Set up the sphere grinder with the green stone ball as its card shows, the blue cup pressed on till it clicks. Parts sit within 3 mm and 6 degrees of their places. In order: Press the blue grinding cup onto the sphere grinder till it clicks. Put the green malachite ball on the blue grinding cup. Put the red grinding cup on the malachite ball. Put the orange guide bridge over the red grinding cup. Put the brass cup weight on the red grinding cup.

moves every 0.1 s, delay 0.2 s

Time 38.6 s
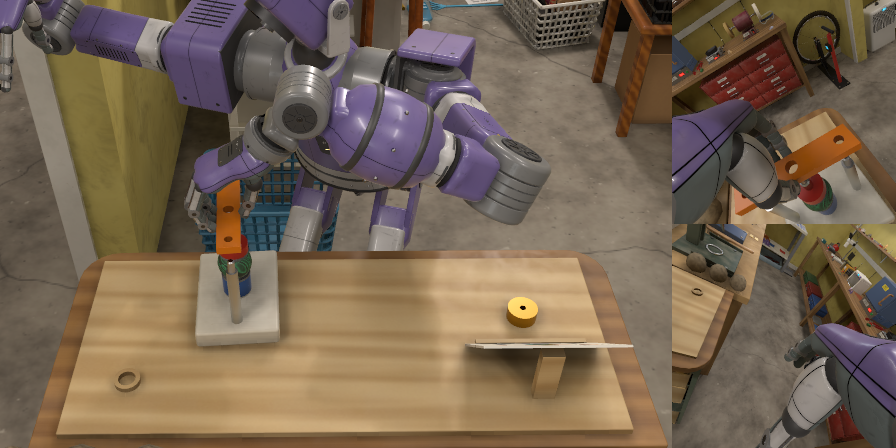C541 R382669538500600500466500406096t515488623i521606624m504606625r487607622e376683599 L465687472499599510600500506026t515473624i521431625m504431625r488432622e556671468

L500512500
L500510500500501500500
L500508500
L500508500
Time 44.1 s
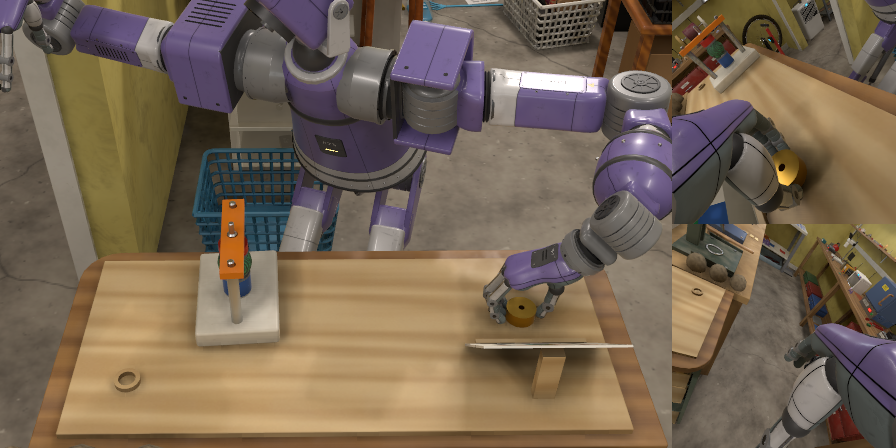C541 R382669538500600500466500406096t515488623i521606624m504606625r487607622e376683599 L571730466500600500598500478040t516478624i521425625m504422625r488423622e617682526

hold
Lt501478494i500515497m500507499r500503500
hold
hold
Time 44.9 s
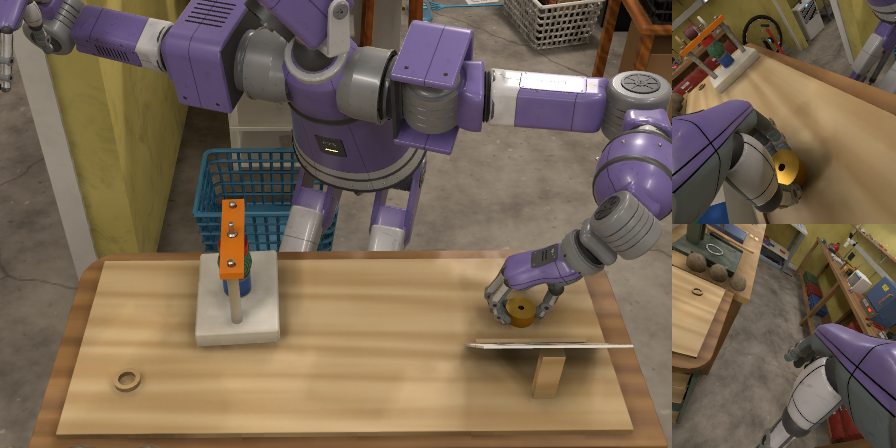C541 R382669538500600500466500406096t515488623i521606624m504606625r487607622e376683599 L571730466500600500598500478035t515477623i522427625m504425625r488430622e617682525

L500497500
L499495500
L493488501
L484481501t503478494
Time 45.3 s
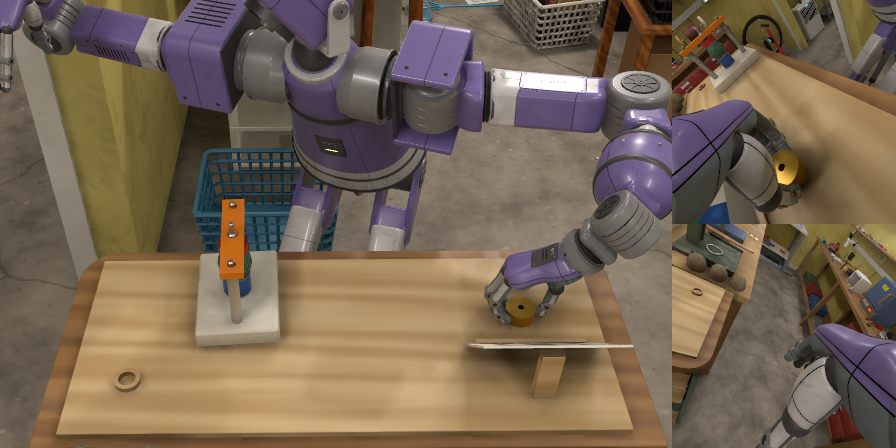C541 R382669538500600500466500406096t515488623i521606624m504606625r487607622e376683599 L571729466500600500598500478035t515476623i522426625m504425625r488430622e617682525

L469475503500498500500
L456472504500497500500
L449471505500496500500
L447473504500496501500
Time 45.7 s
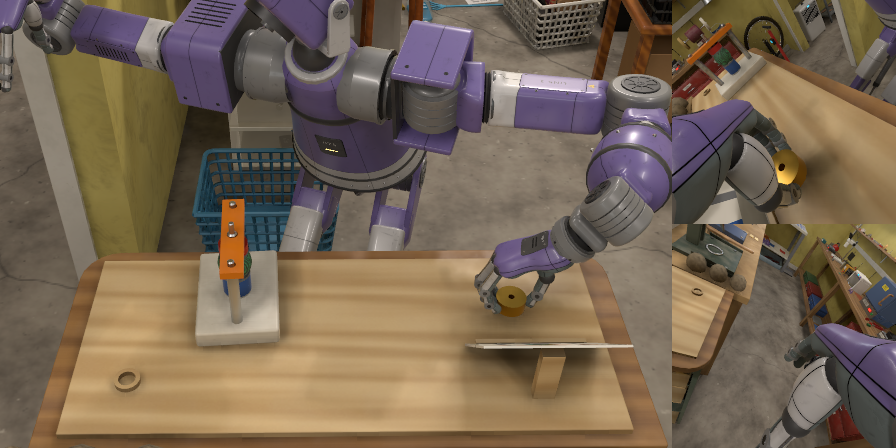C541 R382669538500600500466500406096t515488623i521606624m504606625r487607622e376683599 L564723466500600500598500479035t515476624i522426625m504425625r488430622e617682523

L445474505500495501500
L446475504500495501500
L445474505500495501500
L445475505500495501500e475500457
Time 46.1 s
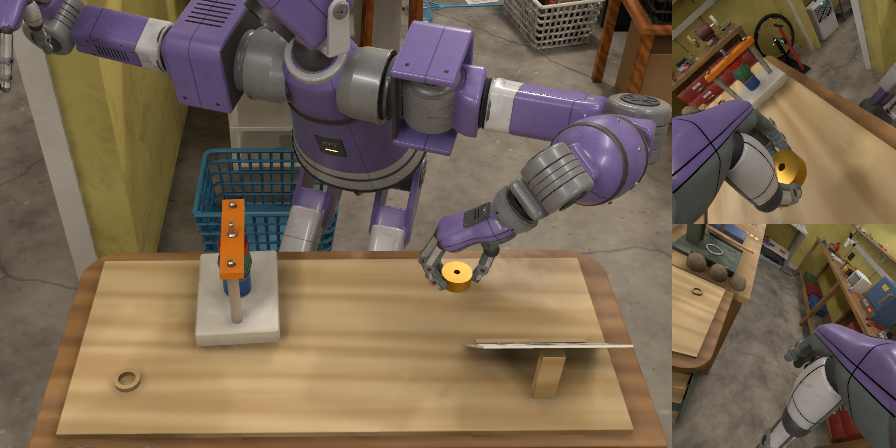C541 R382669538500600500466500406096t515488623i521606624m504606625r487607622e376683599 L543712468501600500599499484035t515476624i522426625m504425625r488430622e613684513

L446476505500495500500e471495458
L445476505500495500500e465491457
L445477505500495501500e461491459
L446477505500495501500e457488462
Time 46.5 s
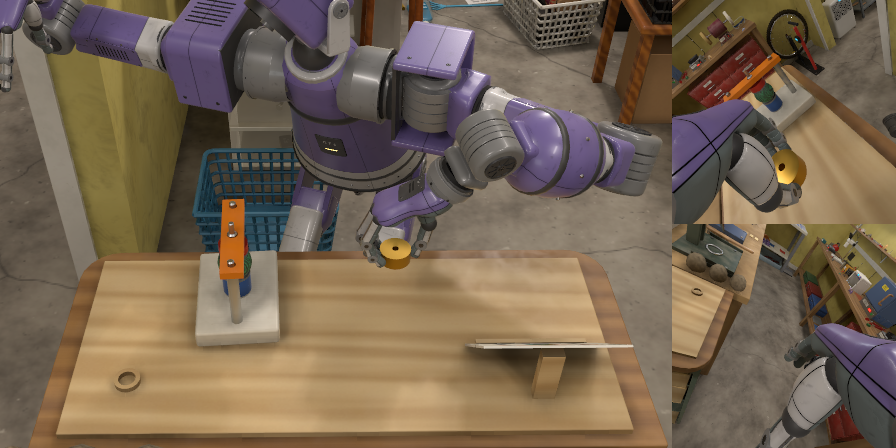C541 R382669538500600500466500406096t515488623i521606624m504606625r487607622e376682600 L520702470501600500600499491035t515476624i522426625m504425625r488430622e603684495

L446477505500495501500e455485468
L446477505500495501500e452482471
L444477505500495501500e448478475
L446479504500496500500e450477481
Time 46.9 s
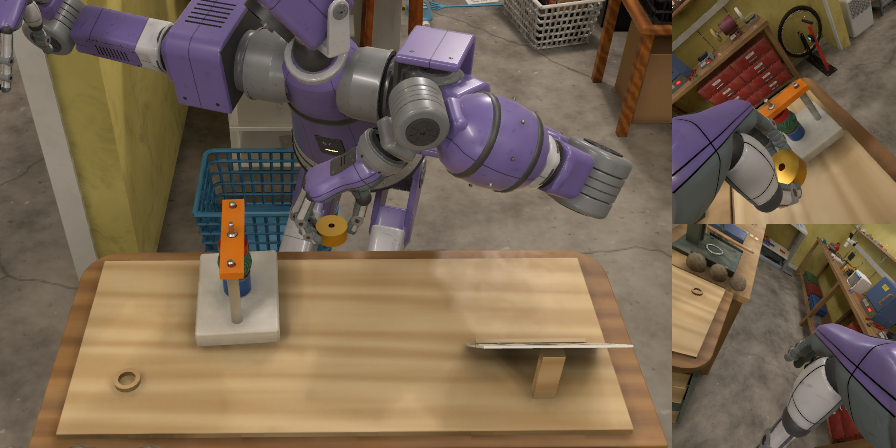C541 R382669538500600500466500406096t515488623i521606624m504606625r487607622e376683599 L498692471501600500600499498035t515476624i522426625m504425625r488430622e586679479

L451481504500496500500
L457484504500497501500
L466489503499498501500
L475494502
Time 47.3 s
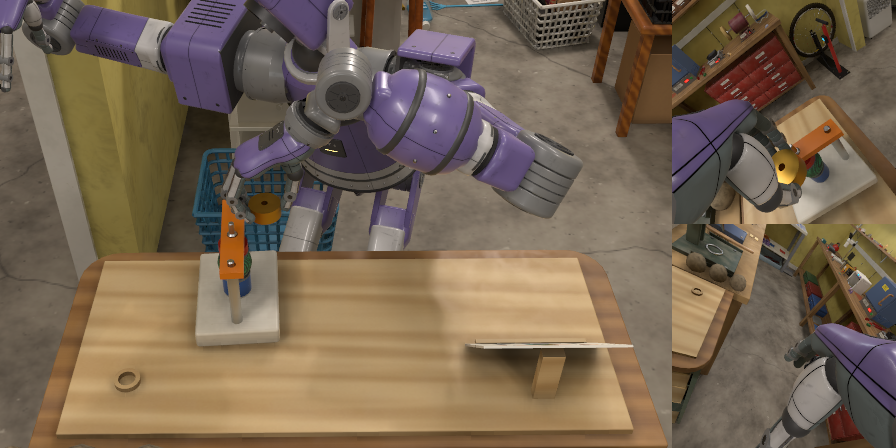C541 R382669538500600500466500406096t515488623i521606624m504606625r487607622e376683599 L476684473501600500600499504035t515476624i522426625m504425625r488430622e565670470

L487498501t504478494i498515497m501507498
L496499500
hold
hold
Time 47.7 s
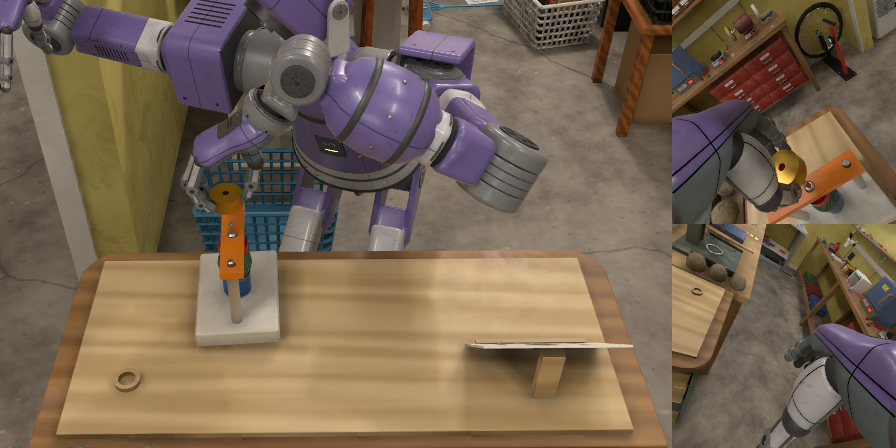C541 R381669538500600500466500406096t515488623i521606624m504606625r487607622e376683599 L464681474500600500600500506035t516476624i522426625m504425625r488430622e554667468

hold
Lt501479494i499516496
L501504500
L503512500
L504518500
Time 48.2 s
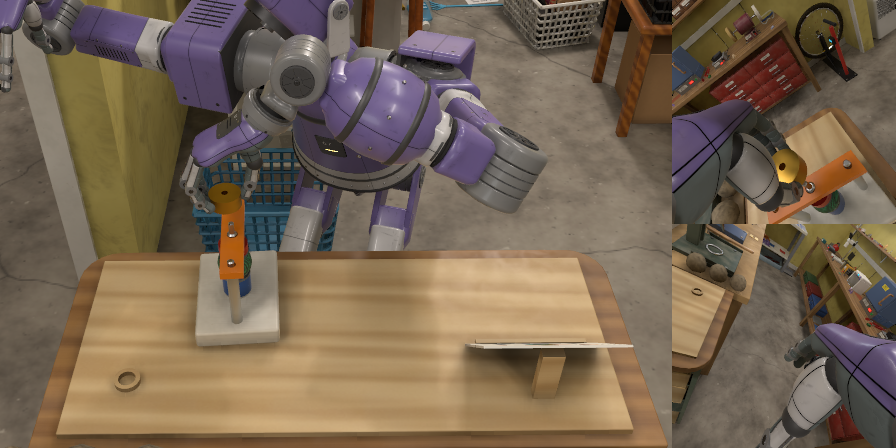C541 R382669538500600500466500406096t515488623i521606624m504606625r487607622e376683599 L465681474500600500600500506035t517476624i521425625m504425625r488430622e554667468

L502518500500499501500
L501514500
L500510500500500500500
L500508500t500479494
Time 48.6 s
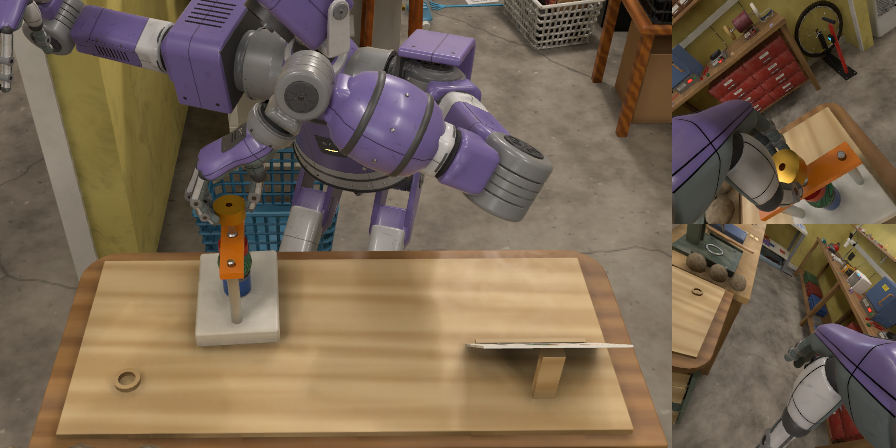C541 R382669538500600500466500406096t515488623i521606624m504606625r487607622e376683599 L466687474500600500600500507035t517476624i521426625m504425625r488430622e557670468

L500508500
L500508500
L500507500
L500505500e504499501
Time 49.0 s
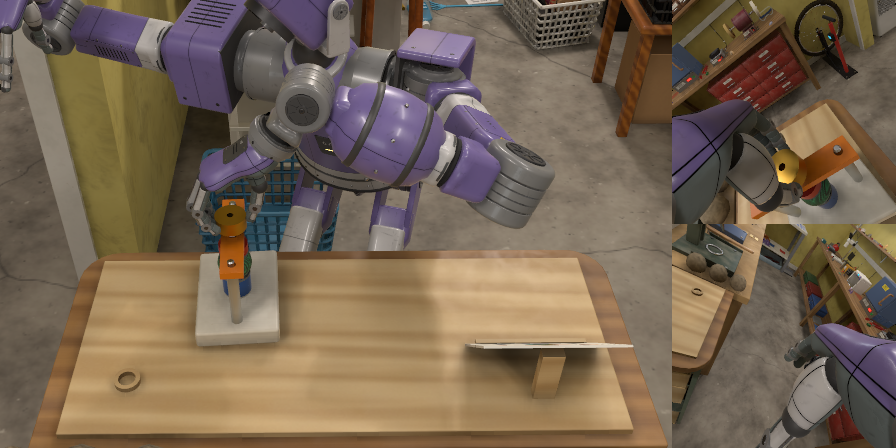C541 R382669538500600500466500406096t515488623i521606624m504606625r487607622e376683599 L466691474500600500600500507035t516476624i521426625m504425625r488430622e558673468

L500504500e504498501
L500502500e500500500
hold
hold
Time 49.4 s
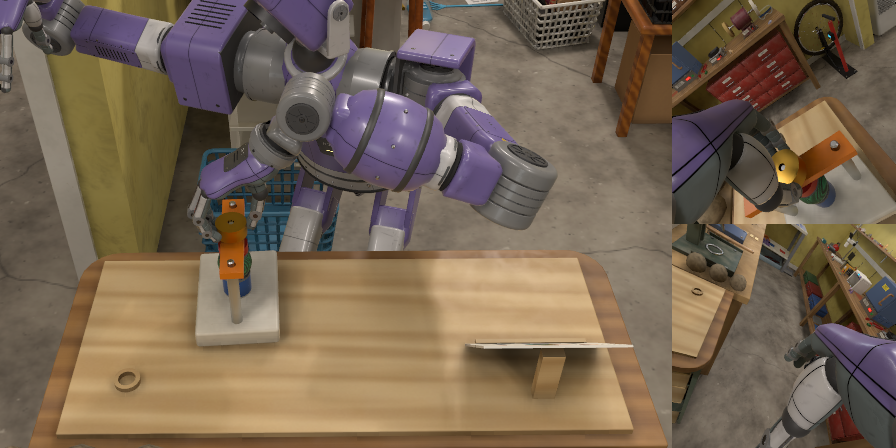C541 R382669538500600500466500406096t515488623i521606624m504606625r487607622e376683599 L466694474500600500600500507035t516476624i521426625m504425625r488430622e559673468

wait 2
Lt500489498i500508499m500504499
Lt501500500i500501500m500501500
L500500500t500501500i500499500m500499500r500499500
L500499500t500501500i500498500m500498500r500498500
Lt500501500i500498500m500497500r500497500
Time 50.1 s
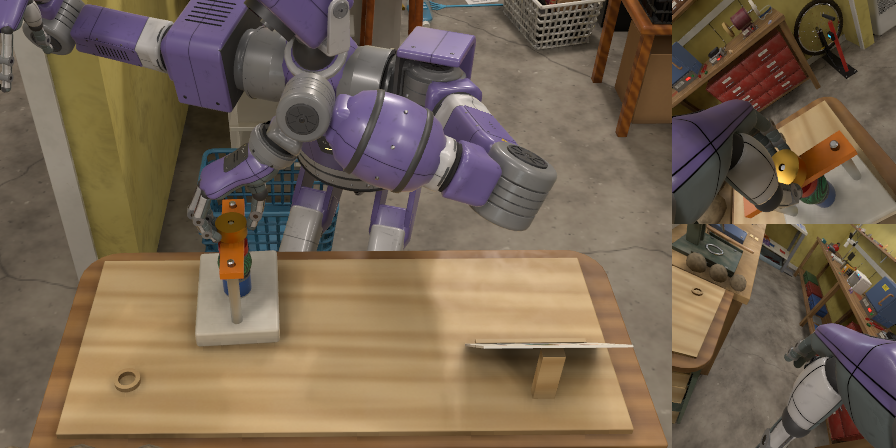C541 R382669538500600500466500406096t515488623i521606624m504606625r487607622e376683600 L465694474500600500600500507038t516478624i521425625m504425625r488430622e559674468

L500496500t500499500i499500500m500499500r500499500
L501488501t500507500i500495500m500494500r500492500
L504478501t500513500i500489500m500489500r500485500
L515471504t500518500i500485500m500485500r500483500
L529469507i500490500m500491500r500488500
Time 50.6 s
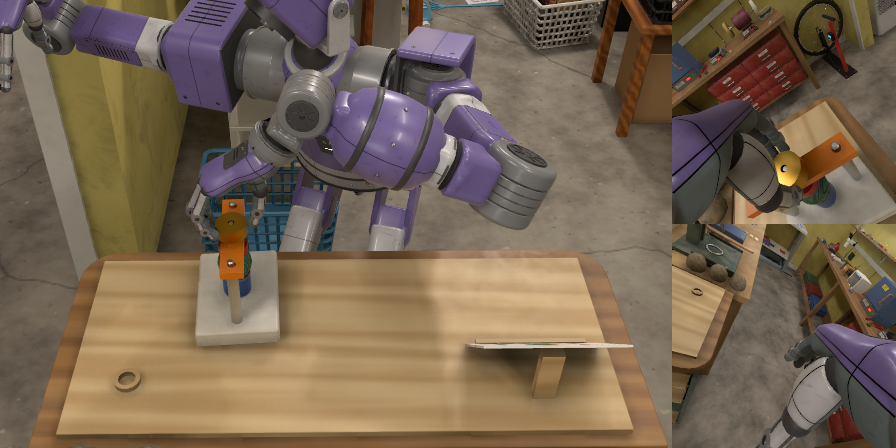C541 R382669538500600500466500406096t515488623i521606624m504606625r487607622e376683600 L466692474500600500600500507043t516480624i520422625m504421625r488426622e558673468

L542474509i500496500m500497500
L549481510e540495515
L548490511
L544494510
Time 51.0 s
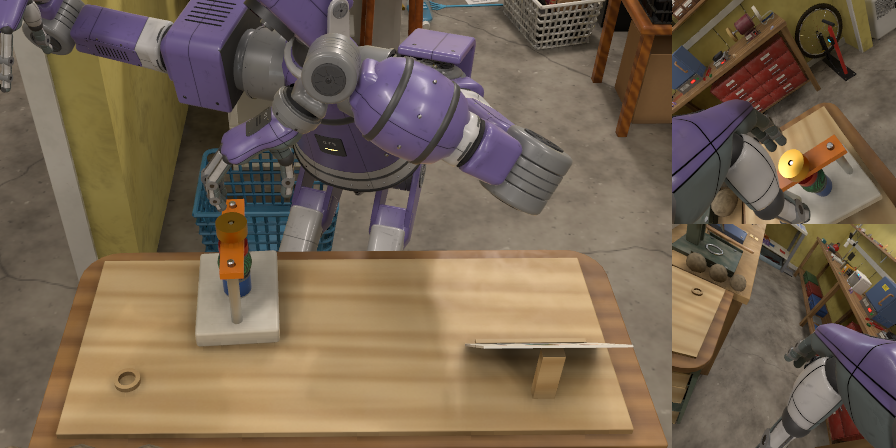C541 R382669538500600500466500406096t515488623i521606624m504606625r487607622e376683600 L476680476499600499600501507074t515497624i521409625m504408625r488409622e565669470

L535497508
L525499506
L514500503
hold
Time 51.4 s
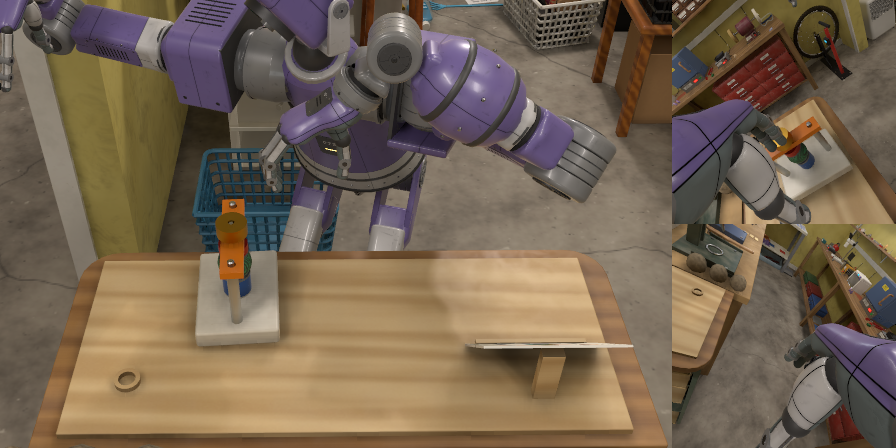C541 R382669538500600500466500406096t515488623i521606624m504606625r487607622e376683599 L494677481499600499600501507074t515498624i521409625m504409625r488409622e580670477

hold
hold
hold
hold
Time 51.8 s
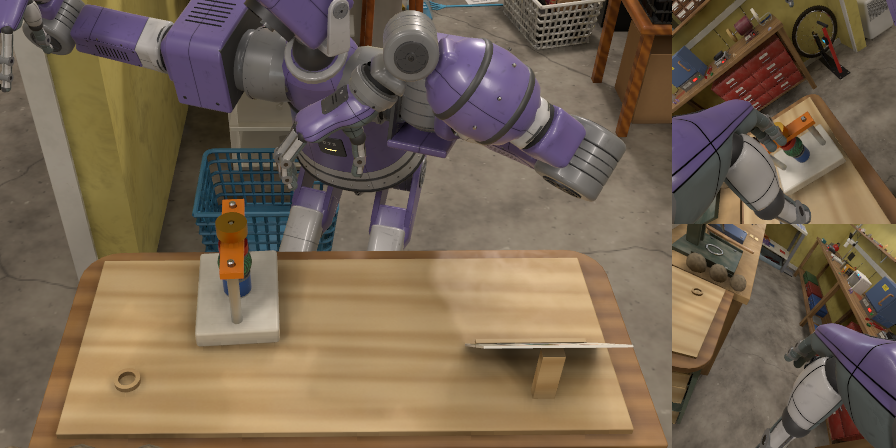C541 R382669538500600500466500406096t515488623i521606624m504606625r487607622e376683599 L497677481499600499600501507074t515498624i521409625m504409625r488409622e583670479

hold
hold
hold
hold
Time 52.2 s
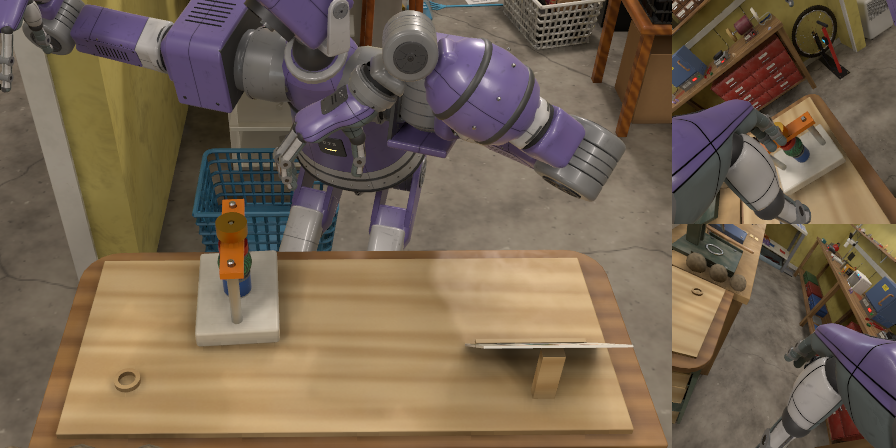C541 R382669538500600500466500406096t515488623i521606624m504606625r487607622e376683599 L497677481500600500600500507074t515498624i521409625m504409625r488409622e583670479

hold
hold
hold
hold
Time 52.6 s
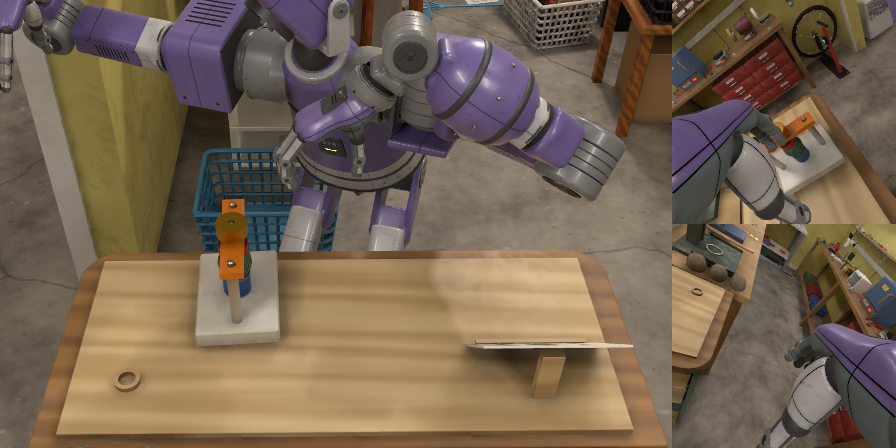C541 R382669538500600500466500406096t515488623i521606624m504606625r487607622e376683599 L497677481500600500600500507074t515498624i521409625m504409625r488409622e583670479

done
